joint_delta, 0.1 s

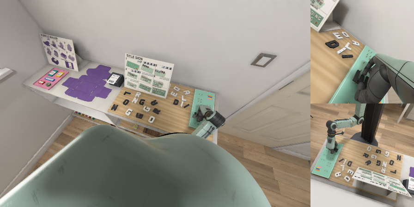R joints 9 4 116 19 -88 -25, 563 12 48, -1 2 -100, 93 37 0, 15, tips 22 33 129, 23 80 130, 8 54 75, -14 52 67. Torso joints 646. Base. Head 41 58. Camera 82 45 791, 40 34 -85, 65 -76 0

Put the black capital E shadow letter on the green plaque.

R501501496501503498485t500509497i501492497m500499501r500500500 B500500500
